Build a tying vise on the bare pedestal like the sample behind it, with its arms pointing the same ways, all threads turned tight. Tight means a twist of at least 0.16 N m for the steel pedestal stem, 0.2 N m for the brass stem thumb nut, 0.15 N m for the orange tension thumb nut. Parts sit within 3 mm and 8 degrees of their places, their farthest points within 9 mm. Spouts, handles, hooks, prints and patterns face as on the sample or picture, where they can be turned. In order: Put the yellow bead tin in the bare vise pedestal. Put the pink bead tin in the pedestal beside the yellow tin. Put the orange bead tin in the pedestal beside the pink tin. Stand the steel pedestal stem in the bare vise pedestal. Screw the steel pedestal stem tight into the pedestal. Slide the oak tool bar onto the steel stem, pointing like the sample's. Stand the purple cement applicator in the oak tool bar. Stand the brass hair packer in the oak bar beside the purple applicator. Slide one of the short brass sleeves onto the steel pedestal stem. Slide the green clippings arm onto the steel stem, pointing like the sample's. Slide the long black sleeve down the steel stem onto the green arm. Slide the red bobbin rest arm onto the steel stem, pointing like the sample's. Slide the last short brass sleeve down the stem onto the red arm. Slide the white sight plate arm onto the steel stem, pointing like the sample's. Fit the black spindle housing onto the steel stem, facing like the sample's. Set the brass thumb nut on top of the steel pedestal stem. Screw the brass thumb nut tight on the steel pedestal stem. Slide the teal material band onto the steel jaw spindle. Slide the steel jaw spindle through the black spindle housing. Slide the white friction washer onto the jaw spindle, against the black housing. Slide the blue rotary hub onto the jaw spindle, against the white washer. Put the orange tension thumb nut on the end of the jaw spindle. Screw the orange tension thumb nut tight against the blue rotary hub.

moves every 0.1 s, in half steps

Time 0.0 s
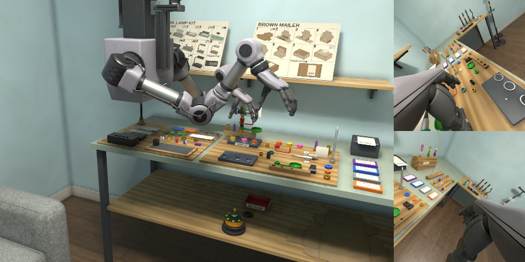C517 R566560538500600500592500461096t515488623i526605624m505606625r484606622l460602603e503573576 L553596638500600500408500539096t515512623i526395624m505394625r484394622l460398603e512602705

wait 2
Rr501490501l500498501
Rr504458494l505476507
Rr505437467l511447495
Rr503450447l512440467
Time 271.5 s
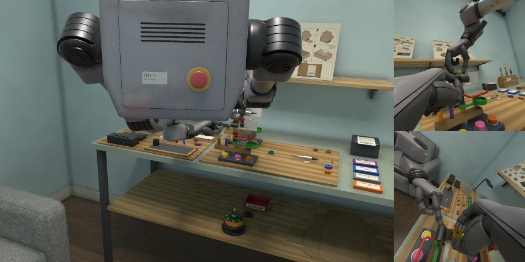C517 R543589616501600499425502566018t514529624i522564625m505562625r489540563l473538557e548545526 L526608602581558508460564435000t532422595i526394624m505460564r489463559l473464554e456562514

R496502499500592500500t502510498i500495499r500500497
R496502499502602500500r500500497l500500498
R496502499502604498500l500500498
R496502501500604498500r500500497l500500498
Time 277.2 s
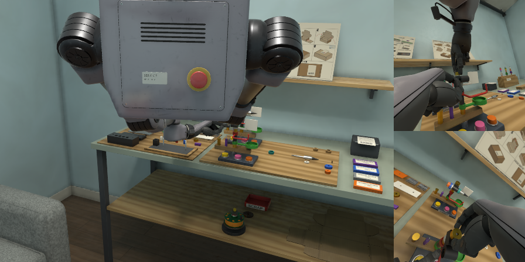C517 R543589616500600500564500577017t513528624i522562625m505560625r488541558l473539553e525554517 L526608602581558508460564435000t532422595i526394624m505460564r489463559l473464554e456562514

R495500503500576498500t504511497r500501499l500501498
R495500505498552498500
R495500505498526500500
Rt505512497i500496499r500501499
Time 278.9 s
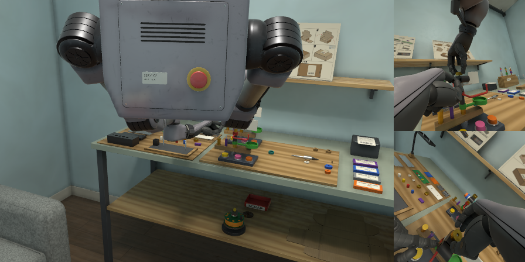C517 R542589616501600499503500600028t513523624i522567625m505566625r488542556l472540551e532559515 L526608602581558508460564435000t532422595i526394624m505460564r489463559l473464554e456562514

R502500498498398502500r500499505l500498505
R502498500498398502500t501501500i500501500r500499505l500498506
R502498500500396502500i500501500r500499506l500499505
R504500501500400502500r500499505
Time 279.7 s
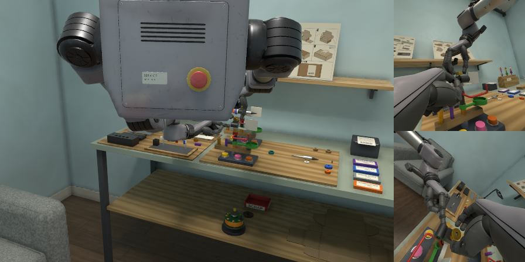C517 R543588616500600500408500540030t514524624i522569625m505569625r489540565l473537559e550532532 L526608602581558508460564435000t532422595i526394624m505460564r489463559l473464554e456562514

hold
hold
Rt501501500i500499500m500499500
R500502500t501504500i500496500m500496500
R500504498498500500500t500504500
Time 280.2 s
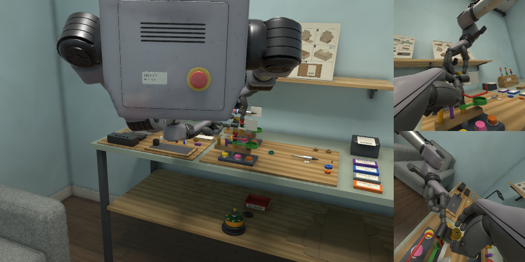C517 R543589616500600500408500539027t515525624i522568625m505568625r489540566l473537559e550532532 L526608602581558508460564435000t532422595i526394624m505460564r489463559l473464554e456562514

Rt500504500i500496500m500496500
Rt500504500i500496500m500496500
R500498502i500496500m500496500
Rt500499500i500501500m500498500
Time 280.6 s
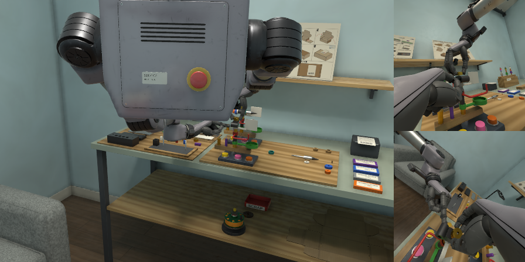C517 R543589616500600499408501539020t515529624i522564626m505563625r489540566l473537559e550530532 L526608602581558508460564435000t532422595i526394624m505460564r489463559l473464554e456562514

R500500502500504500500t500504499i500498499
R500500500500520498500t501509498i500496499m500498499r500500497l500500498
R500500500500538498500t501512497i500494499m500496498
R498502498500554500500r500500497l500500497
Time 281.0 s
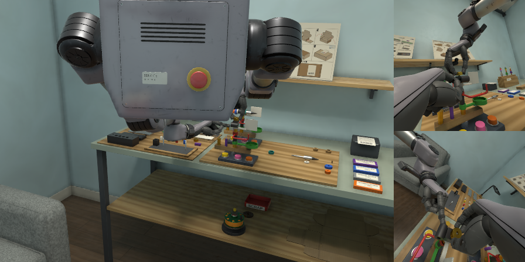C517 R543589616501600499414501551018t515530624i522564625m505562625r489540564l473537558e549540528 L526608602581558508460564435000t532422595i526394624m505460564r489463559l473464554e456562514

R498500500500576500500t501512497i499493498m500495498r500500497
R498500500502592500500l500500498
R498500502502602498500r500500497l500500498
R498500502500602498500t503512497r500501497l500500498
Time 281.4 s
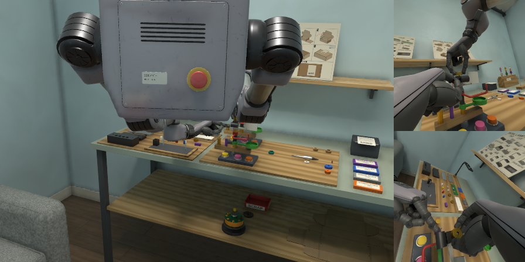C517 R543589616500600499460501592018t514530624i522563625m505562625r489540560l473537555e541557518 L526608602581558508460564435000t532422595i526394624m505460564r489463559l473464554e456562514

R498500502500602498500
R497500504500600498500r500501497l500501498
R497502504500600498500
R497500504500600498500
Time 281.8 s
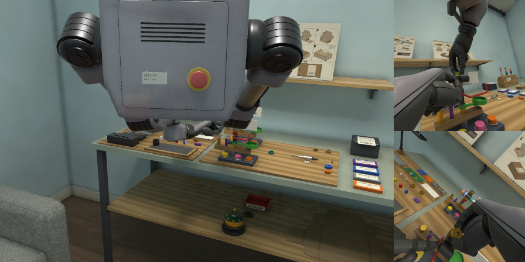C517 R543589616500600499531501595018t514529624i522563625m505562625r488542557l473538553e528558515 L526608602581558508460564435000t532422595i526394624m505460564r489463559l473464554e456562514

R497500504500602498500t503512497i500495499r500501499l500501499
R497500504501594496500
R497500504501578496500
R497500504500554498500t504512497m500496499l500501499
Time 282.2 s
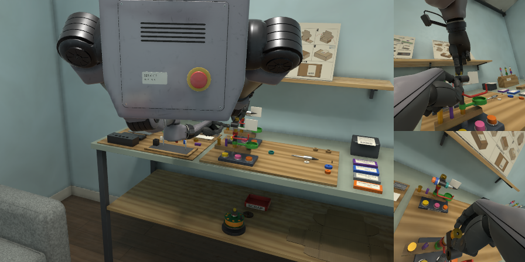C517 R543589616500600500583500555018t514529624i522563625m505562625r488543556l472539552e523548521 L526608602581558508460564435000t532422595i526394624m505460564r489463559l473464554e456562514

R497500504498526500500
hold
hold
R497498504t504511497
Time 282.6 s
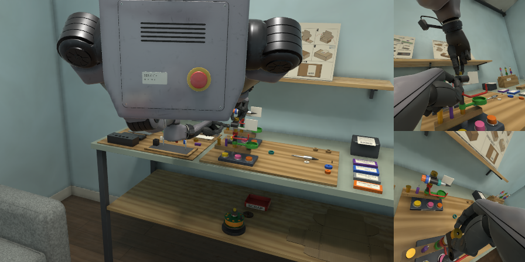C517 R543589616500600499589500545018t514530624i522563625m505562625r488543556l472540551e523544524 L526608602581558508460564435000t532422595i526394624m505460564r489463559l473464554e456562514

R499498504500494500500t502504499i500498499m500498499
R497498504500472500500t500499500i500501500m500501500
R497498504500446502500
R498498502498420502500i500501500m500501500
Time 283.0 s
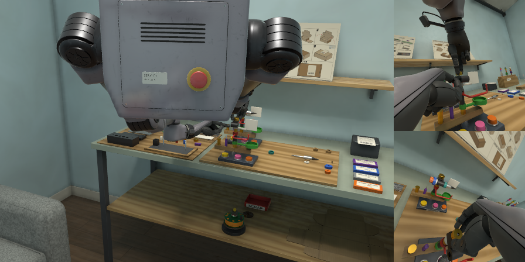C517 R542589616500600499579500561021t514528624i522564625m505564625r488543556l472540551e524549520 L526608602581558508460564435000t532422595i526394624m505460564r489463559l473464554e456562514

R500500498498406500500t500499500i500501500m500501500
R502500498500398500500t500498500i500503500m500502500
R502500498500398502500t500495500i500505500m500505500r500499502l500499502
R502498500500398502500t501496500r500499505l500499504
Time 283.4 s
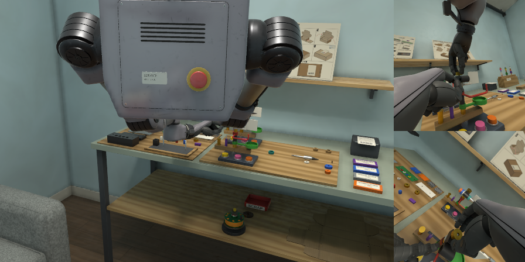C517 R543589616501600499522501598026t514525624i522567625m505567626r488542556l472540551e529558515 L526608602581558508460564435000t532422595i526394624m505460564r489463559l473464554e456562514

R500500500500398502500t501499500r500497506l501498505
R500500498500396502500r500498506l500498505
R502500498500398502500r500499505l500499504
R504498501500398502500l500500503
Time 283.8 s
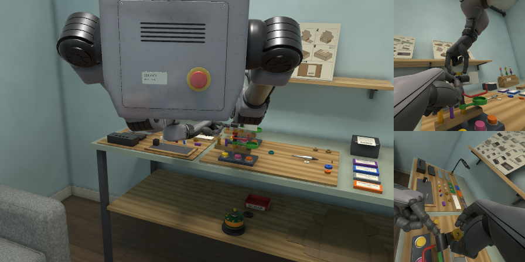C517 R543589616501600499450501587030t515524624i522569625m505569626r489540564l473537558e542555519 L526608602581558508460564435000t532422595i526394624m505460564r489463559l473464554e456562514

R502498500498404502500
R502498500498420502500r500500501
R502498498497440504500
R501498496498464502500
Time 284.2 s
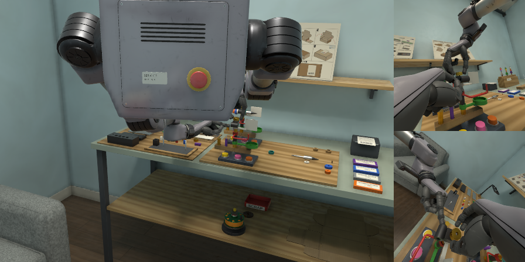C517 R543589616501600499411501545030t515524624i522569625m505570626r489540566l473538559e549536530 L526608602581558508460564435000t532422595i526394624m505460564r489463559l473464554e456562514

R502498498
R500502498500498500500
hold
hold
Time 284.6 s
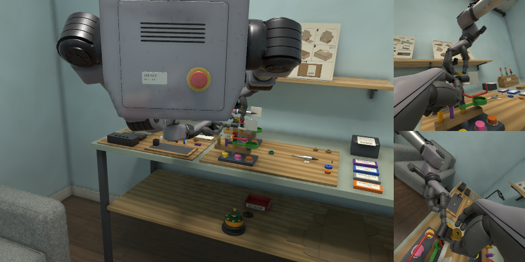C517 R543589616500600499408501539030t515524624i522569625m505570626r489540566l473538559e550531532 L526608602581558508460564435000t532422595i526394624m505460564r489463559l473464554e456562514

Rt500502500i500499500m500498500
R500502500t500505500i500495500m500495500
Rt500505500m500494500
Rt500505500i500495500m500494500
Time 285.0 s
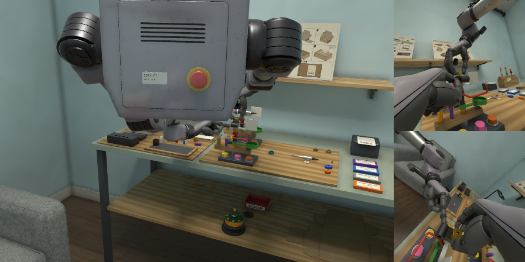C517 R543589616501600499408501539021t515528625i522565625m505564626r489540566l473538559e550531532 L526608602581558508460564435000t532422595i526394624m505460564r489463559l473464554e456562514

Rt500505500i500495500m500494500
Rt500501500i500499500m500499500
Rt501505498i500498499m500498498
R500502500500504500500t501510497i500496498m500496497r500500498l500500498
R500502502500520500500t501512496i500494498m500494497r500500497
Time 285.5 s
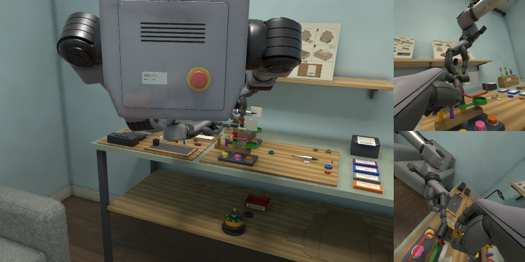C517 R543589616501600499409501540019t515529624i522564625m505563625r489540565l473538559e550532532 L526608602581558508460564435000t532422595i526394624m505460564r489463559l473464554e456562514

R498500502500536500500m500495498r500500497l500500497
R498500500500554500500r500500497
R498500500500576500500r500500497l500500498
R498500502502594500500r500500497l500500498
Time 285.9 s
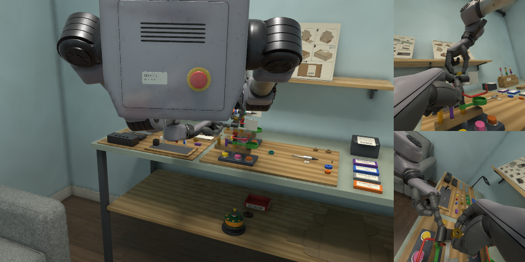C517 R543589616500600499430501571018t514530624i522564625m505562625r489540561l473538556e546549523 L526608602581558508460564435000t532422595i526394624m505460564r489463559l473464554e456562514

R498500502502602498500
R498500502500602498500m500496499r500501497l500501498
R497500504500600498500
R497500504500602498500t503511498r500501498l500501498
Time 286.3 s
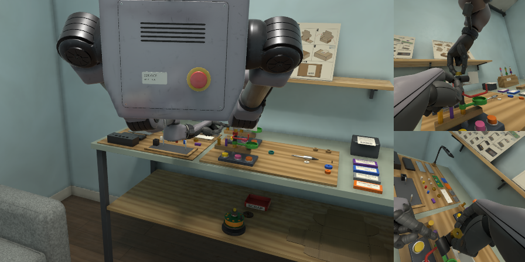C517 R543589616500600499495501600018t514529624i522563625m505562625r488541558l473539553e534559515 L526608602581558508460564435000t532422595i526394624m505460564r489463559l473464554e456562514

R497500504500604498500
R497500504500600498500r500501499l500501498
R497500504500602498500
R497500504499594496500
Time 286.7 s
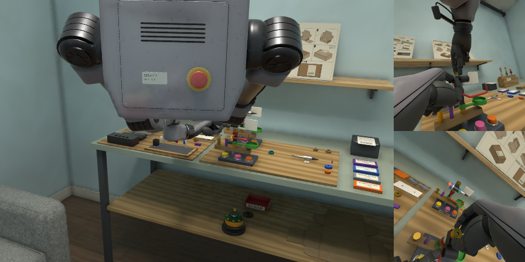C517 R543589616499600499563501578018t514529624i522563625m505562625r488542557l472540551e525554517 L526608602581558508460564435000t532422595i526394624m505460564r489463559l473464554e456562514

R497500504499578496500t503512497r500501499
R497500504500554498500
R497500504500528500500
hold
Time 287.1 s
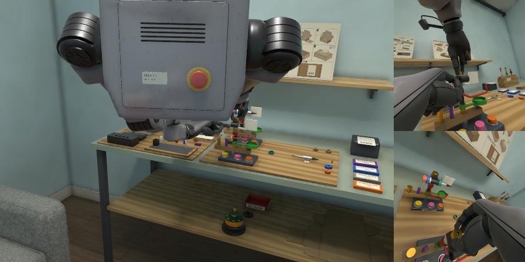C517 R543589616500600500589500545018t514529624i522563625m505562625r488543556l472540551e523545523 L526608602581558508460564435000t532422595i526394624m505460564r489463559l473464554e456562514

hold
R497498504t503511497i500496499
R497498504500494500500t501504499i500498500m500498500
R497498504500472500500t500499500i500501500m500501500
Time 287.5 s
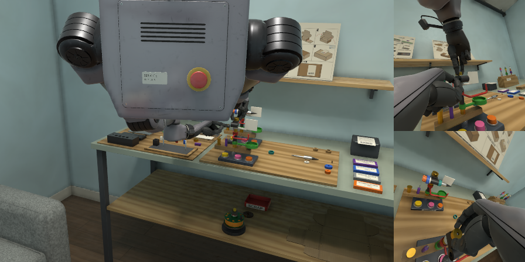C517 R543589616500600500588500548019t513529624i522563625m505562626r488543556l472540551e523545523 L526608602581558508460564435000t532422595i526394624m505460564r489463559l473464554e456562514

R497498504500446500500
R498498502498420500500t500499500i500501500
R500500500498406500500i500502500m500500499
R500500498500398502500t500498500i500503500m500502500
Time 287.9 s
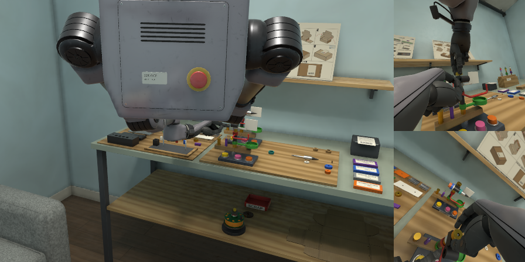C517 R542589616500600499547501588023t514527625i522565625m505564625r488543556l472540551e525555517 L526608602581558508460564435000t532422595i526394624m505460564r489463559l473464554e456562514

R502500498500398502500t500495500i500504500m500505500
R502500498500398502500m500504500
R502500500500398502500t501498500m500503500r500499504l500499503
R500498500500400502500t501501500i500501500r500497506l501498505
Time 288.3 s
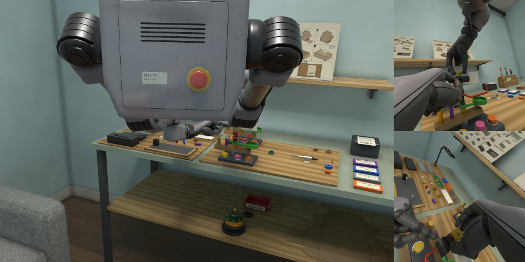C517 R543589616501600499476501597030t514523625i522568625m505569625r488542558l473539553e536559516 L526608602581558508460564435000t532422595i526394624m505460564r489463559l473464554e456562514

R502498498500400502500r500497507l500498506
R502500498500396502500r500499506l500499505
R504500501498400502500
R502498500498418502500l500500502
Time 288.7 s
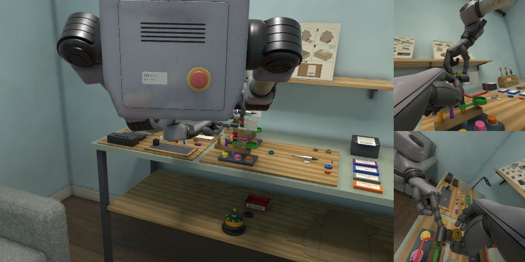C517 R543589616501600499418502558030t514524625i522569625m505569625r489540565l473537559e547547525 L526608602581558508460564435000t532422595i526394624m505460564r489463559l473464554e456563514

R502496500499440504500r500500501
R501500496500466502500r500500501
hold
hold
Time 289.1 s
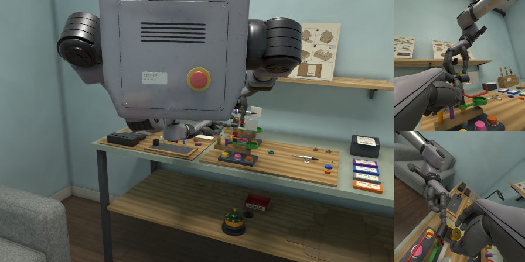C517 R543589616500600500408500539030t514524625i522569625m505569625r489540566l473537559e550532532 L526608602581558508460564435000t532422595i526394624m505460564r489463559l473464554e456562514

hold
Rt501502500i500499500m500498500
R500502500498500502500t501506500i500496500m500495500
Rm500495500
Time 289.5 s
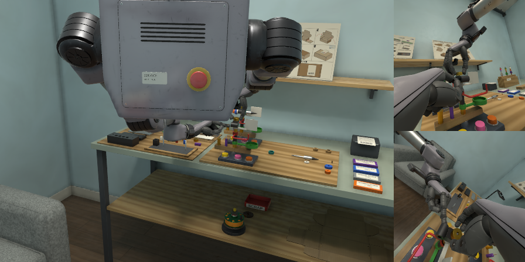C517 R543589616500600499408500539023t515528625i522567625m505566625r489540566l473537559e550531532 L526608602581558508460564435000t532422595i526394624m505460564r489463559l473464554e456562514

Rt500505500i500496500m500495500
Rt499500500i500496500m500495500
Ri500495500m500494500
Rt500505499i500499500m500499499
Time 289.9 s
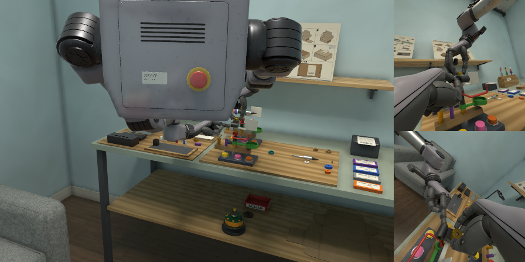C517 R543589616500600499408500539020t515527625i522563626m505561626r489540566l473537559e550530532 L526608602581558508460564435000t532422595i526394624m505460564r489463559l473464554e456562514

R500502500500504498500t501511497i500499499m500498498r500500498l500500498
R502502500500520498500t501516496i500497499m500497498r500500497
R500500500500536500500t501513496i500495498m500495497l500500497
R498500500500552500500t501512497m500494498r500500497
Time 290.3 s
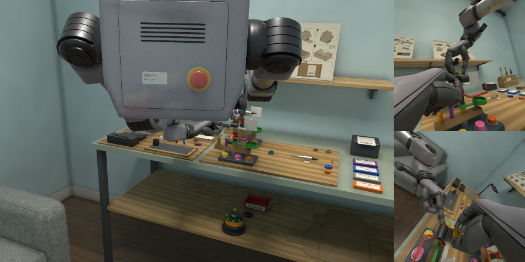C517 R543589616500600499416501555018t515531624i522564625m505563625r489540563l473537557e549540528 L526608602581558508460564435000t532422595i526394624m505460564r489463559l473464554e456562514

R498500502500572500500r500500497l500500498
R496500501500592498500l500500498
R496500501500600498500r500500497l500500498
R498500502500602498500
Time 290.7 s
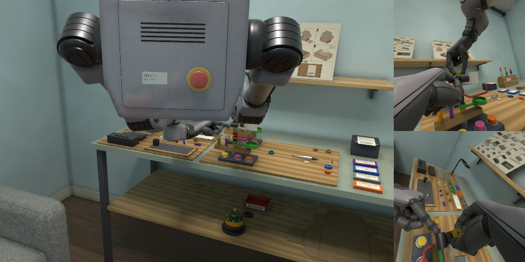C517 R543589616500600498467502594018t514530624i522564625m505562625r489540559l473537554e541556518 L526608602581558508460564435000t532422595i526394624m505460564r489463559l473464554e456562514

R498500502500602498500r500501497l500501498
R497500504500604498500
R497500504500602498500
R497500504501600496500t503513497r500501499l500501499
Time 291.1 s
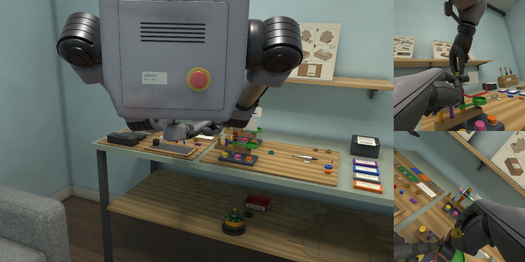C517 R543589616499600499538502592018t514530624i522563625m505562625r488541557l473538553e529558515 L526608602581558508460564435000t532422595i526394624m505460564r489463559l473464554e456562514

R497500504501602496500
R497500504501596496500
R497500504500578498500r500501499l500501499
R497500504498554498500
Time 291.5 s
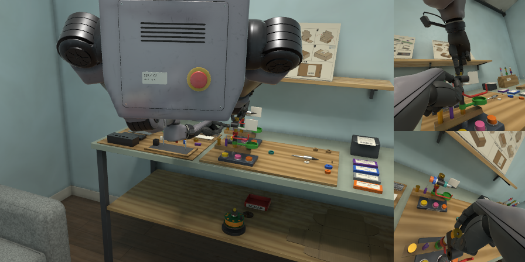C517 R543589616500600499585501552018t514530625i522563625m505562625r488542556l472540551e524548521 L526608602581558508460564435000t532422595i526394624m505460564r489463559l473464554e456562514

R497500504498528498500
hold
R499500504500502500500
hold
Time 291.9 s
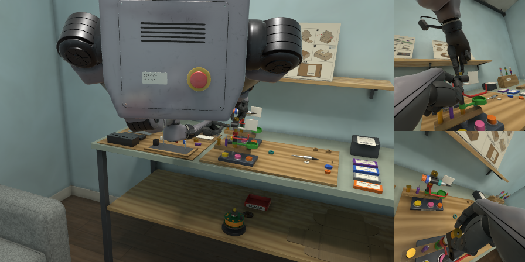C517 R543589616500600499589500545018t514530625i522563625m505562625r488543556l472540551e523544524 L526608602581558508460564435000t532422595i526394624m505460564r489463559l473464554e456562514

hold
R498498502t503509498i500498500m500496499
R498496502500494500500t501502500i500499500m500499500
R497498504500472500500t500499500i500500499m500501500
R497498504500446502500i500500499
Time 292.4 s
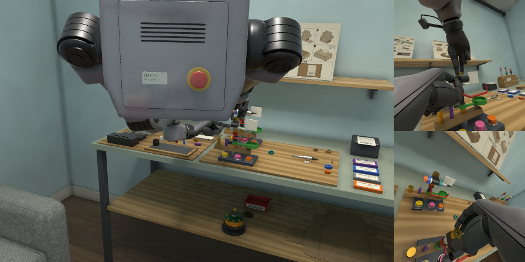C517 R543589616500600499586500551020t514528625i522564625m505564626r488543556l472540551e523546522 L526608602581558508460564435000t532422595i526394624m505460564r489463559l473464554e456562514

R498500500498420502500t500499500i500501500
R500500498498404500500i500502501m500500499
R502500498500400500500t500496499i500504500m500503499
R502500498502400502500t500496499i500505500m500506499r500499504l500499503
